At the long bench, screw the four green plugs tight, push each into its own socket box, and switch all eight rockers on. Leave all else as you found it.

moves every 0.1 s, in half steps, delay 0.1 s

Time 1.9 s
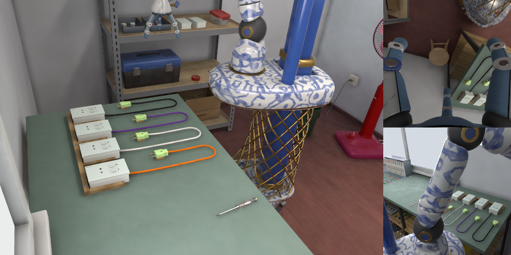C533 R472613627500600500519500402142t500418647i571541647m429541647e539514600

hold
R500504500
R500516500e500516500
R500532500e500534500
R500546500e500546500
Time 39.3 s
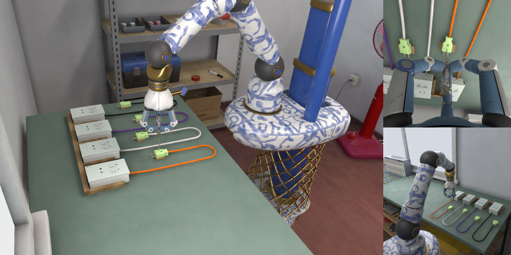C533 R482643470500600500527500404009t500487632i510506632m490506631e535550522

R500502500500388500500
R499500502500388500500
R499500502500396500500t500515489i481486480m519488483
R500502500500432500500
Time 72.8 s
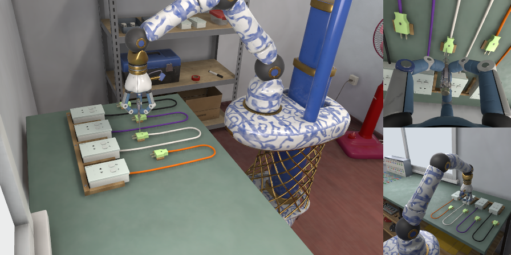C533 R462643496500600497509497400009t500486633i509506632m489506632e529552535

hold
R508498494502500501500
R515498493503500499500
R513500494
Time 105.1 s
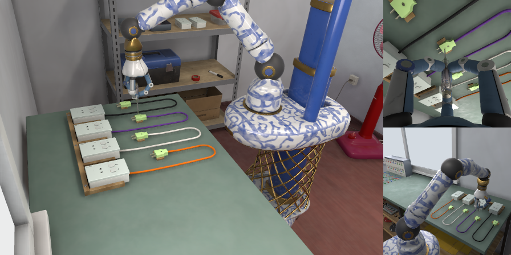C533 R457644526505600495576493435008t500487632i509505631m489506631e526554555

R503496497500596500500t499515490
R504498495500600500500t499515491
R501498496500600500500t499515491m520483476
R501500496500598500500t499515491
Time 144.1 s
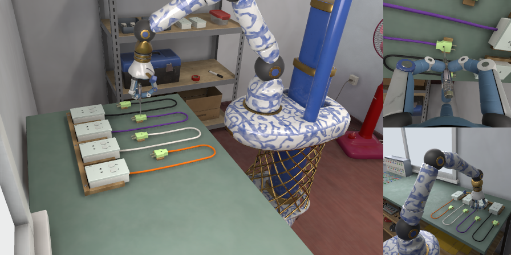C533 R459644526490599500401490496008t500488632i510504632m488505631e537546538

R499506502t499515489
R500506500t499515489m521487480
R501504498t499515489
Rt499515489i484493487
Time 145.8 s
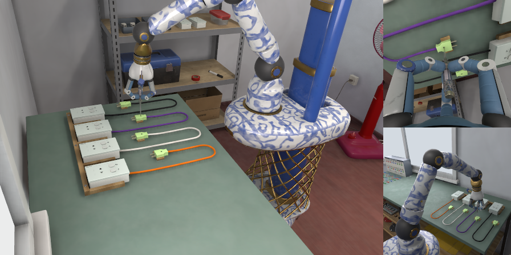C533 R459645526491599505409490540008t500488632i510505632m488505631e537547533

R500488500500496500500t499514490
R496486499500474500500t499514490m521488480
R492492497500452500500t499514490
R491500497500442500500t499514490
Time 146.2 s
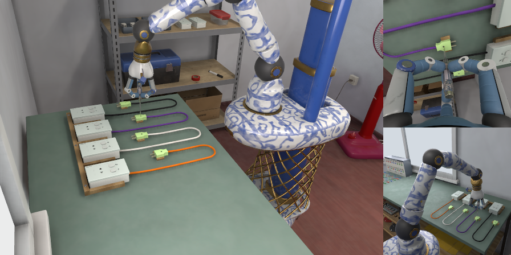C533 R458643526490599503403490524008t500488632i510505632m488505631e537546535

R491504495500444500500t499514490
R495502496500462500500t499514491
Rt499513491
Rt499513491
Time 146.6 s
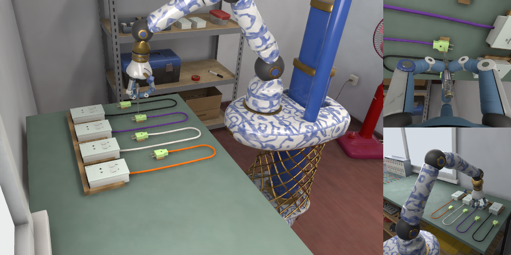C533 R457644525489599500401489497008t500488632i510505632m488505631e536546537

Rt499513491m521489480
R502500501t499513491
R507500505501504498500t499513490
R513502507501506498500t499513490m522489479
R511502506501506498500t499513490
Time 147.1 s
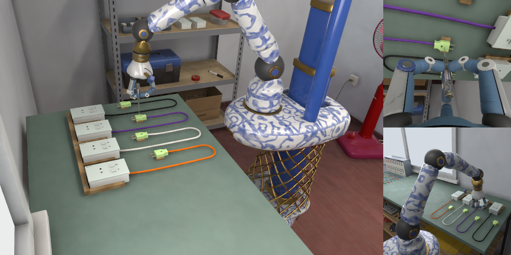C533 R458644526490600501400490499008t500488632i510505632m488505631e537546537

R505502504t499513491
Rt499513491m522489480
R500502500t499513491i482494485
Rt499513491
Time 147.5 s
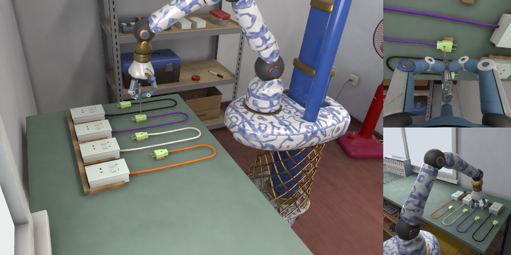C533 R459644526491600501400491500008t500488632i510505632m488505631e537546537

Rt499513491
Rt499513491
R500500500t499513491
R501502498t499513491
R501506498t499513491
R500508500t499513491
Rt499512491
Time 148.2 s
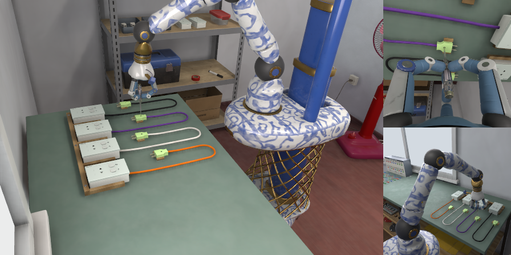C533 R459645526491600501400491500008t500488632i510505632m488505631e536546537

Rt499512492
Rt499512492
Rt499512492
R500504500500504500500t499512492
R500504500500524500500t499512492m522490480
R500504500500548500500t499512492i481494485e498502493
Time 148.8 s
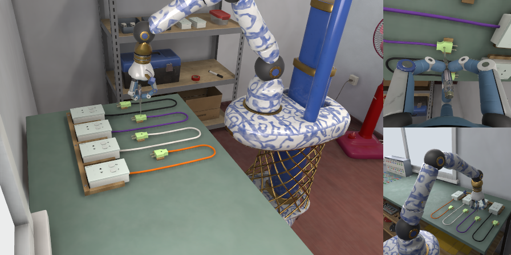C533 R459645526491600502401490507008t500488632i510505632m488505631e536546536

R500504500500560500500t499512492
R499504502500560500500t499512492
R500504500500540500500t499512492
Rt499512492
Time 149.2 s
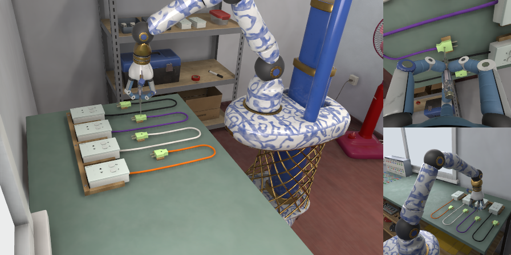C533 R459645526492600505410491543008t500488631i510505632m488506631e536547534

Rt499512492m522490479
Rt499512492
R500504500500504500500t499512492
R500502500500524500500t499511492
R500502500500548500500t499511492i481494484
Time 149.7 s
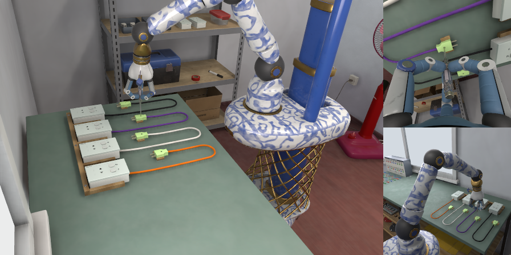C533 R459645526492600505412490546008t500489631i510505632m488506631e536547533

R500502500500562500500t499511492
R500502500500558500500t499511492
R500502500500538500500t499511492
Rt499511492
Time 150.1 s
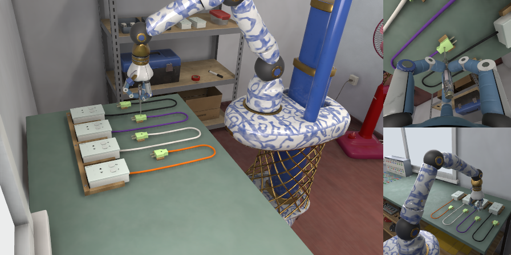C533 R459645526495600508436491577008t500488631i510505631m488506631e535548530

Rt499511492
Rt499511492m523490479
Rt499511493
R500494500t499511493
R500484500t499511493
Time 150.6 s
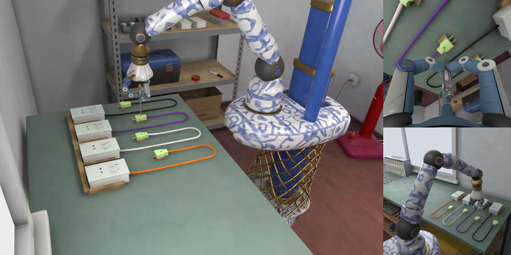C533 R459645526495600508439491578008t500488631i510505632m488506631e535548530

R500470500t499511493
R500460500t499511493
R500452500t499511493
R500454500t499511493i480494484
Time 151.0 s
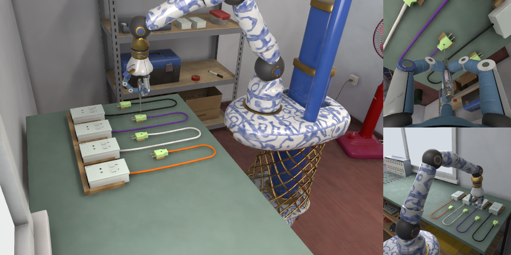C533 R459637526495600508439491578008t500488632i510505632m488506631e538546531

R500470500t499511493
R500488500t499511493
Rt499511493
Rt499511493m523491479
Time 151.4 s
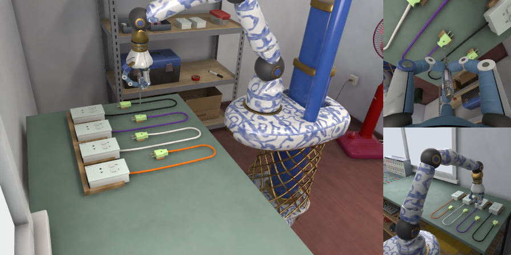C533 R459633526495600508439491578008t500489632i510505632m488506631e539546531

R500500500500494500500t499511493
R500502500500458500500t499510493
R500502500500416500500t499510493i480494483
R500504500500394500500t499510493
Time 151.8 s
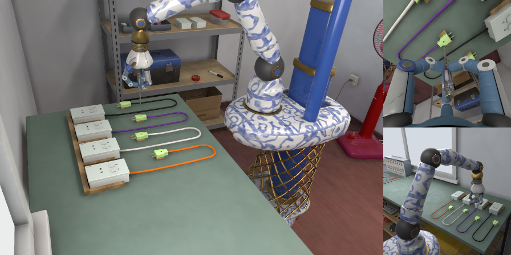C533 R459634526493600506418491557008t500489632i510505632m488506631e539545533

R501504498500392500500t499510493
R501508498501392498500t499510493
R500508500501392498500t499510493
R499510502498390499500t499510493
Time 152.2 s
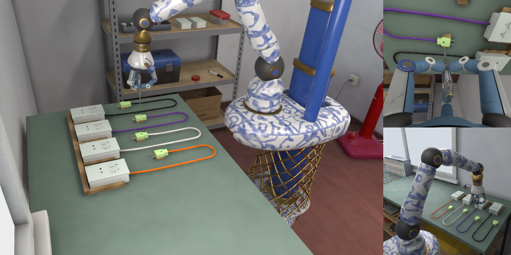C533 R459635525491600500402491483008t500489632i510505632m488506631e539544539

R500510500498392499500t499510493
R498512499500392500500t499510494
R496512499500390500500t499510494
R497512501501390498500t499510494
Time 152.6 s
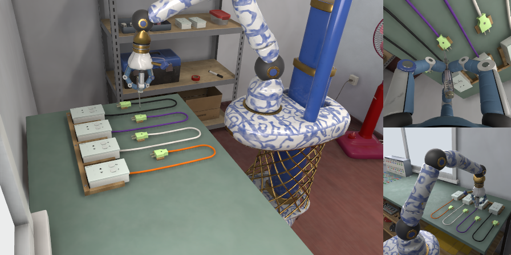C533 R459637525493600494435491424008t500489632i510505632m488506631e538545543

R497512501501390498500t499510494
R496514501500392500500t499510494
R496514501498392499500t499510494
R497512501500392500500t499510494i479495483
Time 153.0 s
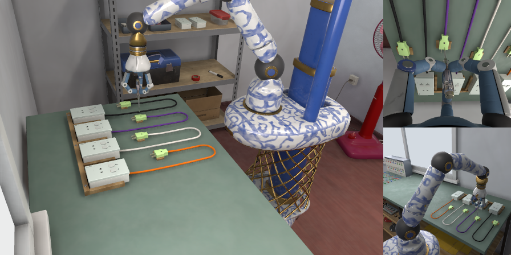C533 R458640525501600491518491402008t500489632i510505632m488506631e531549549

R496510499500390500500t499510494
R498510499500390500500t499510494i480494483m523491479
R496510501500392500500t499510494
R496508501500392500500t499510494
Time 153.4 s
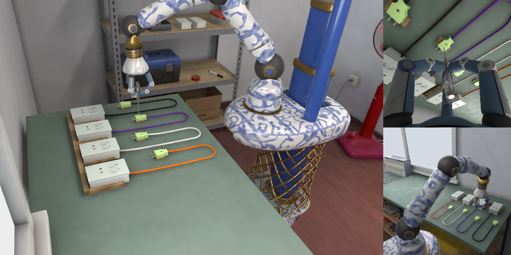C533 R458643525507600494582491443008t500489632i509506632m488507631e526553552

R496506499500392500500t499509494
R498504499500392500500t499509494
R498502499500398500500t499509494
R500500500500434500500t499509494
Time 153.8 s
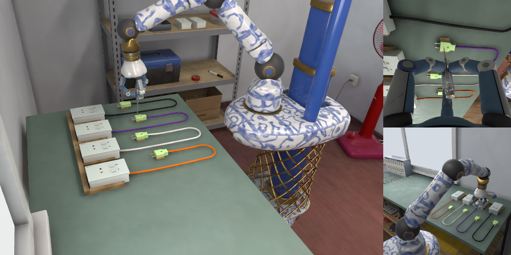C533 R457644526509600500599491508008t500489632i509506632m488507631e523556554

R500500500500474500500t499509494
Rt499509494
Rt499509494
R500500500500506500500t499509494
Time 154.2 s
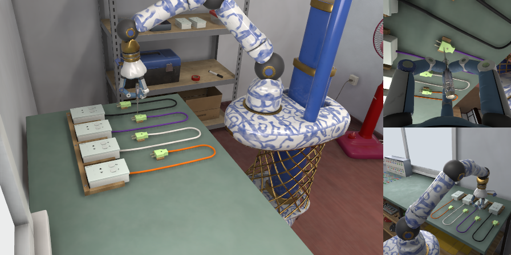C533 R457644526509600502596491527008t500489632i509506632m488507631e523557555

R500498500500534500500t499509494
R502496501500566500500t499509494
R502496501501582498500t499509494
R501498503501586498500t499509494
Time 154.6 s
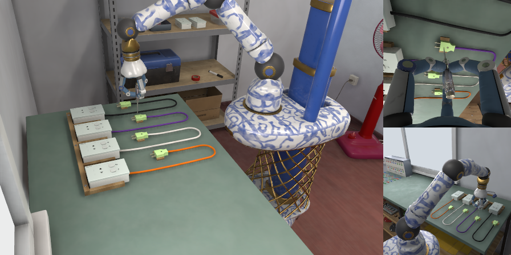C533 R457643526510600499599490497008t500489632i509506632m488507631e523556554

R501502503501584498500t499509494
R502502501501578498500t499509494i480494482
R502502501500550500500t499509494
R499500502500520500500t499509494
